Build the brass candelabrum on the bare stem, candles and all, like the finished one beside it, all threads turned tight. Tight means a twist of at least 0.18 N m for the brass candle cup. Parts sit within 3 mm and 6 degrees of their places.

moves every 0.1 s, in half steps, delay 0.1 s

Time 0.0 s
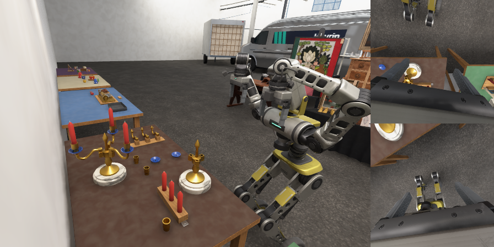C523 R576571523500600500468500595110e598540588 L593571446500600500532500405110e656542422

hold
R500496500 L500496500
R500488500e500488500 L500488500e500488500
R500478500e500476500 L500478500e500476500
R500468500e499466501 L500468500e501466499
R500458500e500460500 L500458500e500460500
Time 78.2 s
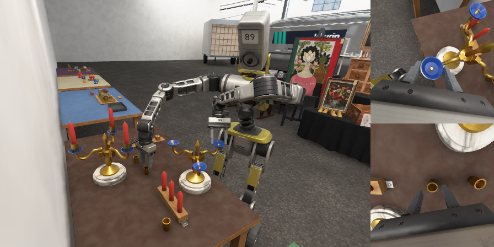C523 R457647468500600500427500568048e476566533 L547614469499585447400500501055e580537443

hold
hold
hold
L500504500
hold
L501504499
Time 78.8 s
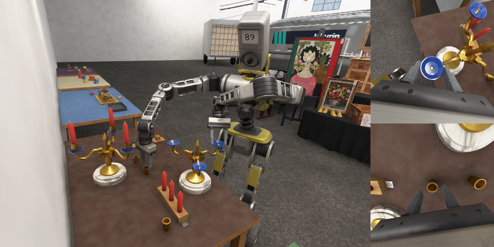C523 R457647468500600500427500568048e476566533 L547615469499585447400500501055e580537443

hold
L501504499
L501506499
L501508499
hold
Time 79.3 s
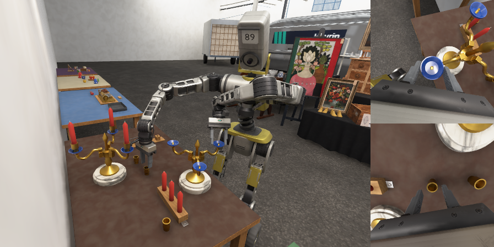C523 R457647468500600500427500568048e476566533 L547615470499585447400499501055e580537443

L501504499
hold
hold
L501504499500502500500
L500506500
L500504500
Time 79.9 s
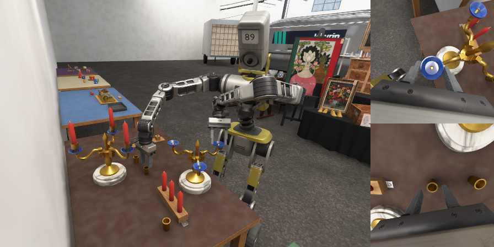C523 R457647468500600500427500568048e476566533 L547615470498584446400499502055e580537443

L501504499
L503504497
hold
L500504497
L499504496
hold
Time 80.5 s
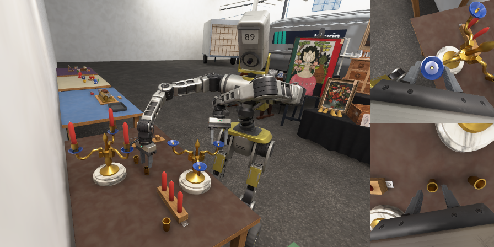C523 R457647468500600500427500568048e476566533 L547615470498584446400499502055e580537443

L497506497
L496504499
hold
L497504500
hold
L499504501
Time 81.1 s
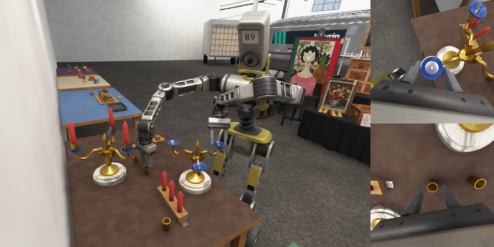C523 R457647468500600500427500568048e476566533 L547615470499584446400499502055e580537443

L501504501
L503504500
hold
L506504500
L507506498
L506504497
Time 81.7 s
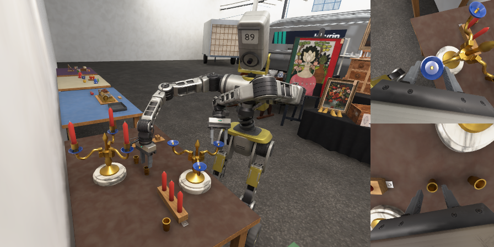C523 R457647468500600500427500568048e476566533 L547615470498584446400499502055e580537443

L503504494
hold
L501506493
L498504493
hold
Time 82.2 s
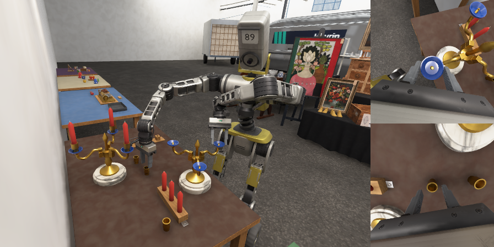C523 R457647468500600500427500568048e476566533 L548615469498585447400499502055e580537442

L496506493
L494506492
L493504493
L491504494
L494504497499498501500
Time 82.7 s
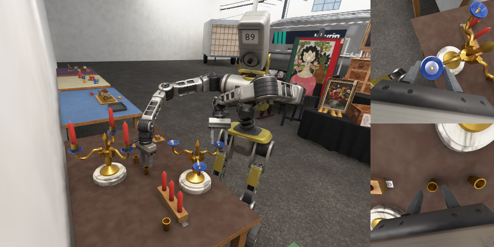C523 R457647468500600500427500568048e476566533 L547615469499585447400500502055e580537442

L496504499
L500504500500496500500
L503504500
L503504500500498500500
L504504501
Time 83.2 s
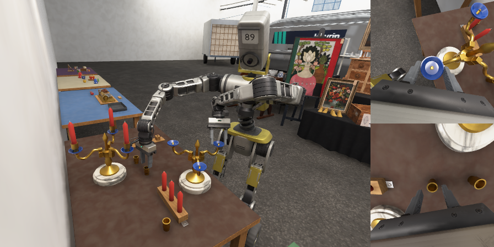C523 R457647468500600500427500568048e476566533 L547615470500584446400499499055e580537443

L503504500
L500506500
L499506499
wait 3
L500506500
hold
L499504501
hold
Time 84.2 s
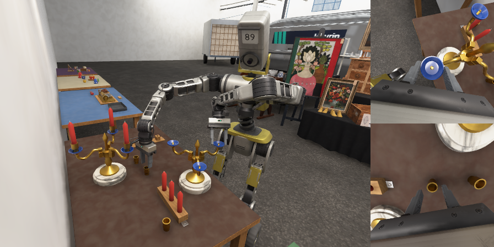C523 R457647468500600500427500568048e476566533 L547615470500584446400499499055e579537443

L499504504
L500504506
L500504506
L503504506
hold
L506506506
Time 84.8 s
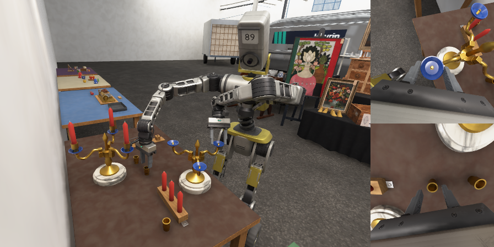C523 R457647468500600500427500568048e476566533 L547615470500584446400499499055e579538444

L507504507
L506504506
L503504503
L501506501503502497500
hold
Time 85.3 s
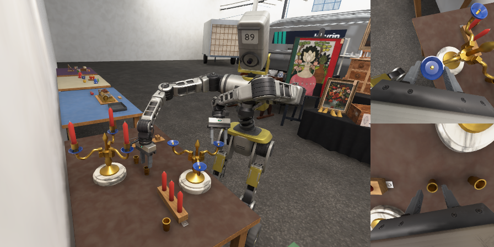C523 R457647468500600500427500568048e476566533 L547615470499584446400499499055e579538443

L501504501
L501504501501502499500
L506504503
L509506503
L510504504
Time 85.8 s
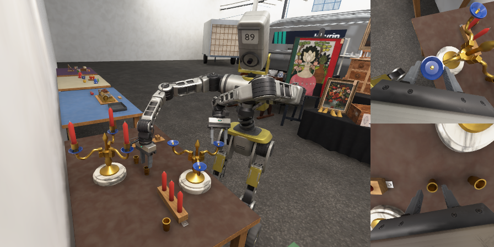C523 R457647468500600500427500568048e476566533 L547615470498584445400498501055e579537443

L509504503503500497500
L504504501
L503506500503502497500
L501506501503504497500
hold
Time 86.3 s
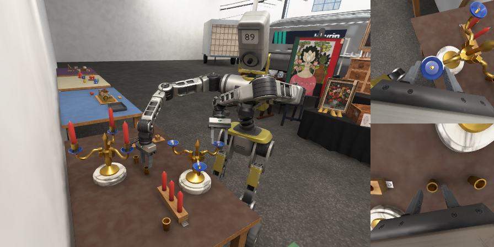C523 R457647468500600500427500568048e476566533 L547615470498584446400499502055e580537443

hold
L504506501
L508506500
hold
L511504500
L513504498
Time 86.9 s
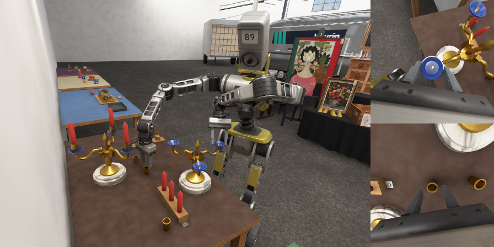C523 R456647468500600500427500568048e476566533 L548615470497584446400498503055e580537442

L500500500500500500500
hold
hold
hold
hold
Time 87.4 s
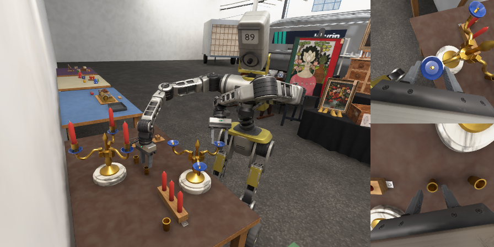C523 R457647468500600500427500568048e476566533 L548615470496584446400498503055e580537442

R500502500
R500512500
R500524500
R500536500
R500540500
R500534500
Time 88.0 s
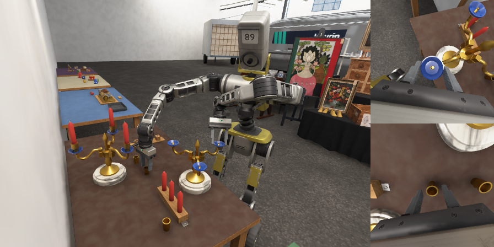C523 R457654468500600500427500568048e477569531 L548615470496584446400498503055e580537442

R500522500
R500512500
hold
hold
R501498499500500500475
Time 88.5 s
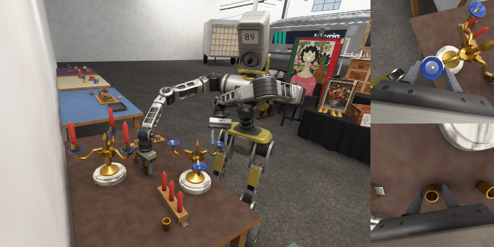C523 R456658468500600500427500568048e478571530 L548615470496584446400498503055e580537442

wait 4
R500500500500500500492
hold
hold
L503500500500500500517
hold
hold
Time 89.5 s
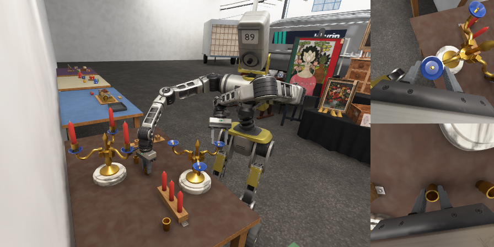C523 R457657468500600500427500568028e478571530 L548615470496584446400497503055e580537442

hold
R500488500 L499492504
R500464500500496500500 L499480510
R500436500500492500500 L504464504503500500500
R503416500500486500500 L511448489506500500500
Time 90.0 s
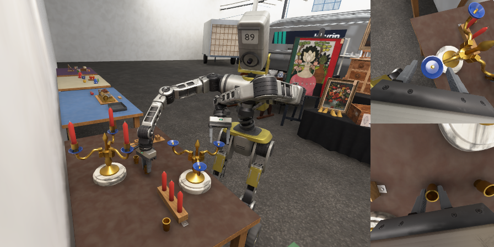C523 R457654468500600500426500568028e477569531 L548613471496584446400498503072e580536443

R508400500501480501500 L519442463510500498476
R514392500501476501500 L530444440513500498500
R520390500500472500500 L537450425517500500500
R530392501500470500500 L540456419520500500500
R541398501500466500500 L543460419521500498500
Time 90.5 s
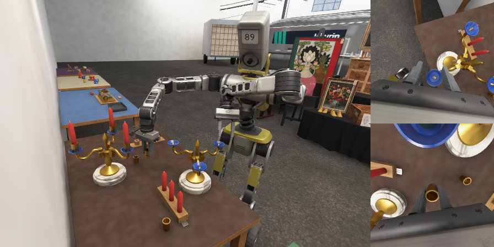C523 R459628468499600500415500552028e473557538 L554599459497589455400498503048e598529430

R557406502500464500500e499452513 L543460419523500497500
R574420502500464500500e500462508 L541460417523500497500
R591440502500462500500e501472504 L541460417521500498500
R600462500501462501500 L540460419521500498500
R608474502501462501500 L543460419521500498500
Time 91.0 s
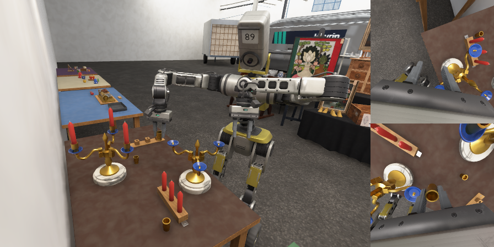C523 R479603469498600499402499517028e473545541 L566587435498597477400499503048e635531418

R610480501500462500500 L543460419521500498500
R610480501501462499500 L543460419521500498500
R610480501501462499500 L540460422517500497500e540502505
R610480501500464500500 L536464426513500498500e527496507
R612480503500466500500e522476449 L529470439508500500500
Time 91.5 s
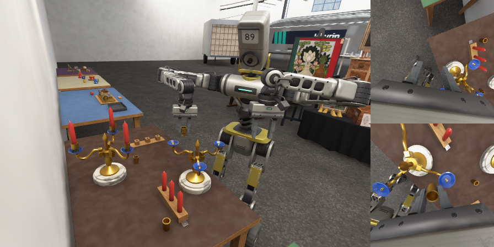C523 R506598469498600499401498485028e475543534 L576577415500600495400500503048e647533418

R610478501500466500500 L522478457506500500500
R610484501500468500500 L512486476
R612492503500472500500 L504496490
R600506503500478500500
R579526502500482500500 L500500500
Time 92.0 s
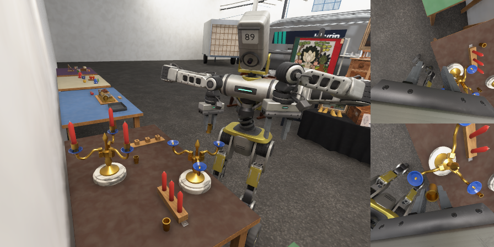C523 R539594469497600498411497454028e486537514 L581572405500600500400500503048e650533418

R550540501501488499500
R521542501501494499500
R506532500500498500500
hold
hold
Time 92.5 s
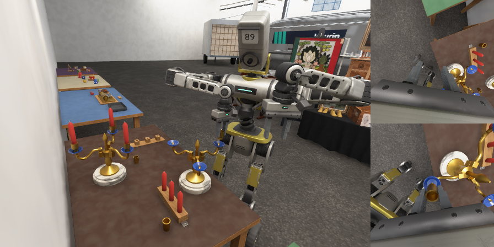C523 R548603469497600499415497447028e489541508 L581572405500600500400500503048e650533418

hold
hold
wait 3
R500502500e497494503
R499506501
R497510503
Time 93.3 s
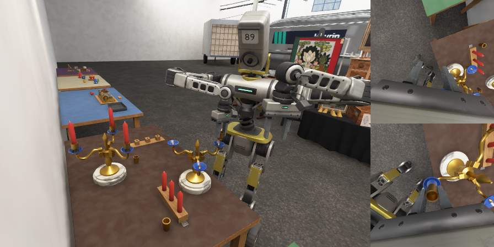C523 R548603469497600498415497447028e489541508 L581572405500600500400500503048e650533418

R499512504
R499512504
R497510503
R497510503
R500510503
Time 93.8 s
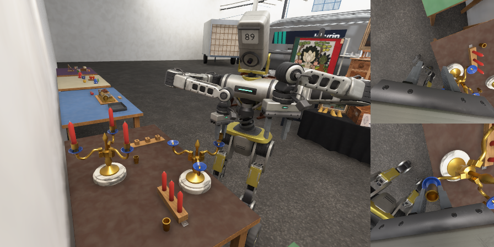C523 R547607470497600499415497448028e488543509 L581572405500600500400500503048e650533418

R500510503
R500510500
R500510500
R500510500
R500510500
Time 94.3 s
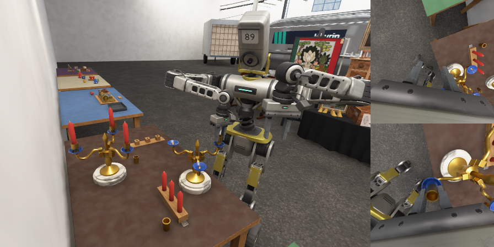C523 R547609470497600499415497448028e488544508 L581572405500600500400500503048e650533418

R500510500
R500508500
R500500500
hold
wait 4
R499500499499544499500
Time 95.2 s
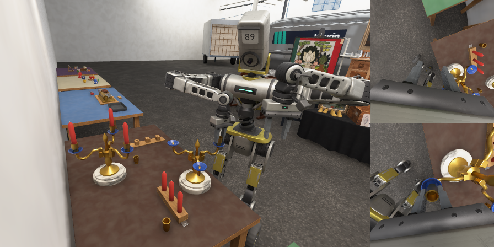C523 R547611470497600499415497447028e488545508 L581572405500600500400500503048e650533418

R499500499497586497500
R499500499496604499500
R500500500497606500500
R499500499499606499500e499494501
R499500499497604497500
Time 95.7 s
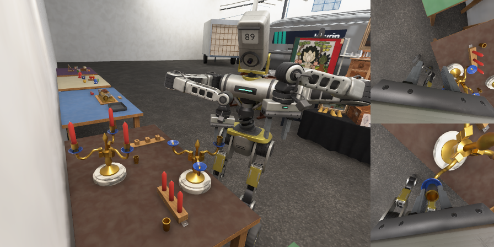C523 R547611470497600499401498515028e488545508 L581572405500600500400500503048e650533418

R499500499496606499500
R500500500497606500500
R499500499497606500500
R499500499496606499500e499494501
R497500500496606499500
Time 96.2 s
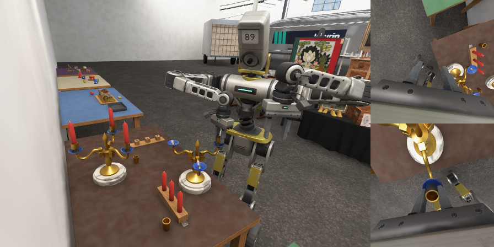C523 R547611470498600499467501594028e488544508 L581572405500600500400500503048e650533418

R497500500499604499500
R499500499499604499500e504490499
R500500500497606500500
R499500501497606500500
R499500501497606497500
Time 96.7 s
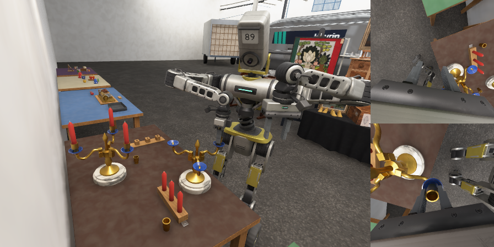C523 R547611470498600498551503586028e488543508 L581572405500600500400500503048e650533418

R500500500497606497500
R500500500499606499500
R500500500499604499500
R500500500499604499500
R500500500499606499500e504488499
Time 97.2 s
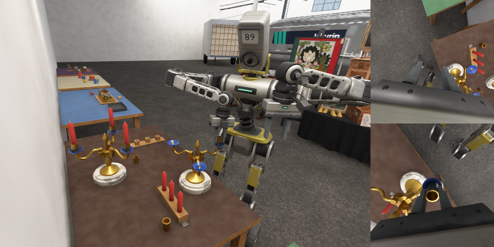C523 R547611470498600498600502505028e488542508 L581572405500600500400500503048e650533418

R500500500499606499500
R500500500499606499500
R500500500497606497500
R500500500497606497500
R500500500499606499500
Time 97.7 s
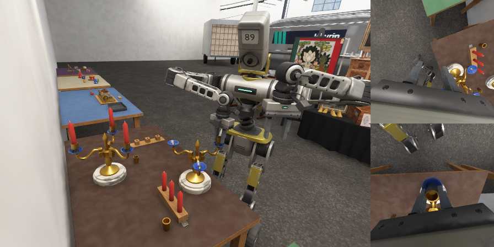C523 R547611470498600498551500414028e489540508 L581572405500600500400500503048e650533418

R500500500499606499500
R500500500497598497500
R500500500499562499500
hold
hold
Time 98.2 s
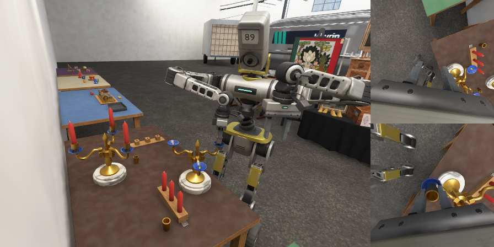C523 R547611470497600499478498403028e489540508 L581572405500600500400500503048e650533418

hold
R500502500500500500515
hold
hold
hold
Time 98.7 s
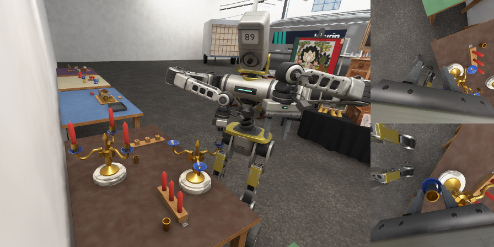C523 R547611470497600499478498403043e489540508 L581572405500600500400500503048e650533418

R500500500500476500500
R500500500501432501500e500496500
R500498500501400501500
R500498500503390503500
R499500501503390503500
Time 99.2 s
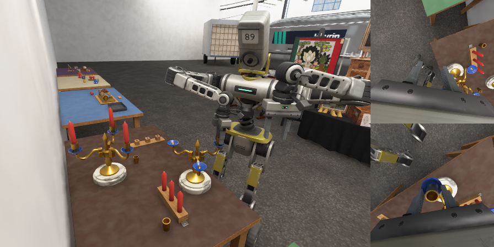C523 R547611470498600498530499405043e489540508 L581572405500600500400500503048e650533418

R500500500504388501500
R500500500504388501500
R500500500501390501500
R500500500501390501500e499502501
R500500500503388503500
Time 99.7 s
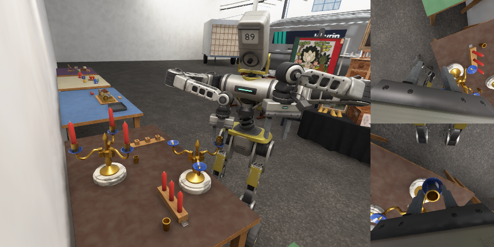C523 R547611470497600498599502487043e488542508 L581572405500600500400500503048e650533418

R500500500503388503500
R500500500504388501500
R500500500504390501500e500500500
R500500500503390500500
R500500500501388501500
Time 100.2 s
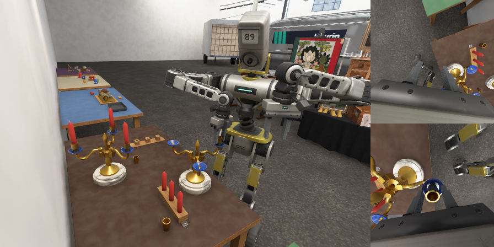C523 R547611470498600499562503579043e488543508 L581572405500600500400500503048e650533418

R500500500501388501500
R500500500503390503500
R500500500503390503500e501498499
R500500500503388503500
R500500500504388501500
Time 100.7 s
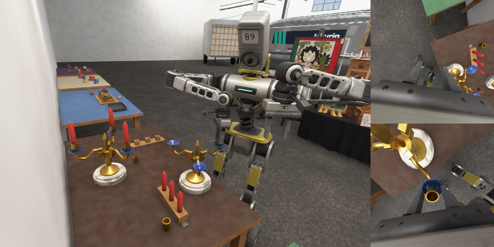C523 R547611470497600498464501593043e488544508 L581572405500600500400500503048e650533418

R500502500504388501500
R500500500503390503500
R500500500501390501500
R501500501504388501500e500498500
R500500500504388501500
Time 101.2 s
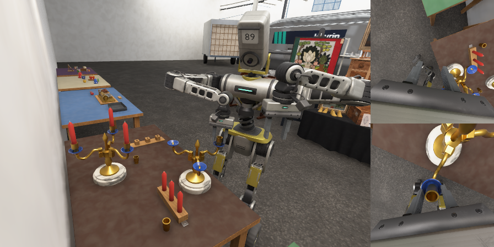C523 R547611471498600498401498516043e488545509 L581572405500600500400500503048e650533418

R501500499503390503500
R500500500501390501500
R500500500501388501500
R500500500501414501500
R500500500501458501500
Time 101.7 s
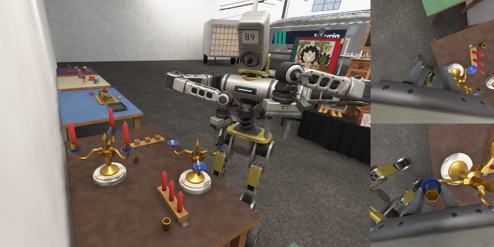C523 R547611470498600498427497432043e487546509 L581572405500600500400500503048e650533418

hold
hold
R500500500500500500480
hold
hold
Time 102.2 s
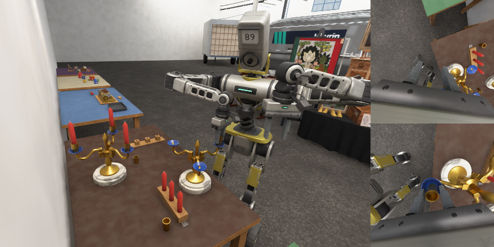C523 R547611470498600498434497424028e488546509 L581572405500600500400500503048e650533418

hold
R500500500500526500500e500492500
R500500500499570499492
R500500500499600499500
R500500500499608499500
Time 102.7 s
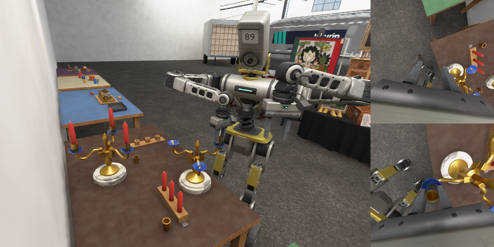C523 R547611470498600498409497459028e488545508 L581572405500600500400500503048e650533418

R500500500497610497500
R500500500496612499500e499496501
R499500499497612497500
R499500499497612497500e503492500
R499500499499612499500
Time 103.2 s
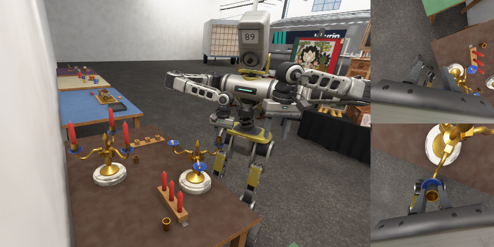C523 R547611470498600498413499549028e488545508 L581572405500600500400500503048e650533418

R499502499499610499500
R499502499496610499500
R499502501496612499500
R497500500497612497500
R499500499497612497500e499494501
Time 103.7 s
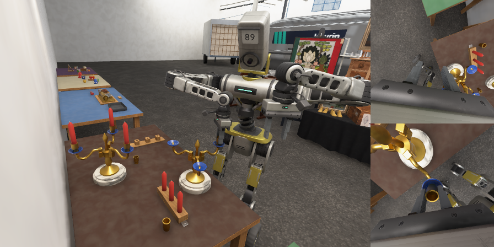C523 R547611470498600498507502600028e488544508 L581572405500600500400500503048e650533418

R499500499497612497500
R500502500497612500500
R500502500497612500500
R499500499497610497500e501492501
R497500500497610497500
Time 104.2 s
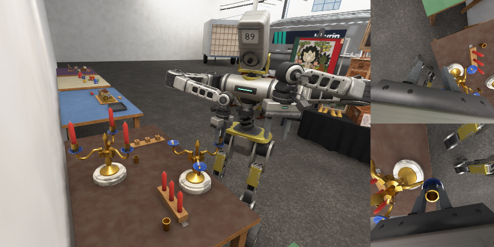C523 R547611470498600499590503544028e488543508 L581572405500600500400500503048e650533418

R499500501497612497500
R500500500496612499500
R500500500499612499500
R500500500499610499500
R500500500497610500500e500490500
